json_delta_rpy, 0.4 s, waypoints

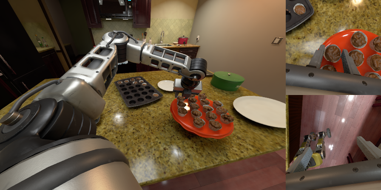R 299 -356 396, 0 0 -100, 0 -100 0, 110. L 526 246 136, 39 28 -88, 58 -81 0, 41. Base. Head 49 35. Camera 97 66 440, 53 62 -58, 76 -65 0

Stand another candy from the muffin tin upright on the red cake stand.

{"right": {"position": {"x": 0.2, "y": 0.1, "z": -0.1}}, "left": {"position": {"x": -0.5, "y": 0.5, "z": -0.8}, "rotation": {"roll": 0.0, "pitch": 0.1, "yaw": 0.0}, "grip": 0.42}, "base": {"forward": -0.3, "left": 0.0, "turn_left": 0.0}}
